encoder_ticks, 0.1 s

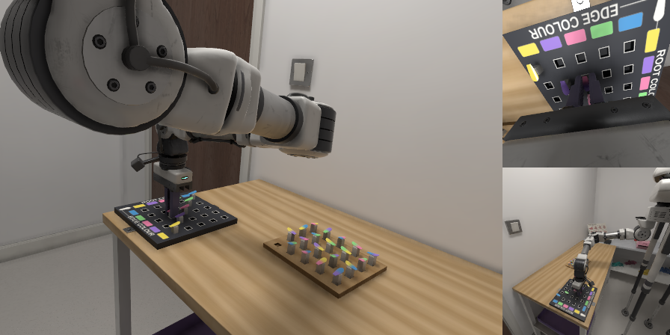R joints -6 78 -99 98 -104 84 -78, 523 422 32, 1 0 -100, -6 100 0, 12. Torso joints 688. Base. Camera 163 -272 382, 64 72 -27, 76 -64 9
1981,2931,924,3164,866,2999,1163,12,688,0,0,2048

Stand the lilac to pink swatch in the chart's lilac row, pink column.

1981,2931,924,3164,865,2998,1163,27,687,0,0,2048
